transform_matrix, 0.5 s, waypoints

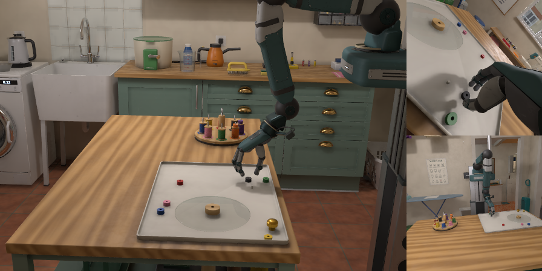R 424 99 900, 0 0 -100, 97 23 0, 31, tips 15 24 124, 24 70 125, 6 70 125. Base. Camera 399 1516 1469, 12 -94 -31, -99 -13 2
matrix: -0.225 0.974 -0.001 0.424 0.974 0.225 -0.001 0.099 -0.001 -0.001 -1.000 0.900; gripper: 0.031; thumb: 0.015 0.024 0.124; index: 0.024 0.070 0.125; middle: 0.006 0.070 0.125
base: 0.000 0.000 0.000

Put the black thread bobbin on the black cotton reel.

matrix: -0.227 0.974 -0.001 0.424 0.974 0.227 0.001 0.100 0.001 -0.001 -1.000 0.878; gripper: 0.032
